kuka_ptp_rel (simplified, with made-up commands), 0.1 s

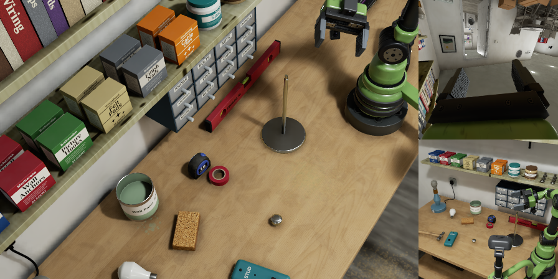R joints 46 -15 133 44 104 15, 221 20 418, 67 71 -24, -74 61 -26, 85. Camera 857 602 1179, -26 -55 -79, -84 53 -9

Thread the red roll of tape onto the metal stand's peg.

PTP_REL {A1 -2.67, A2 1.21, A3 0.37, A4 3.32, A5 -7.07, A6 -3.64}
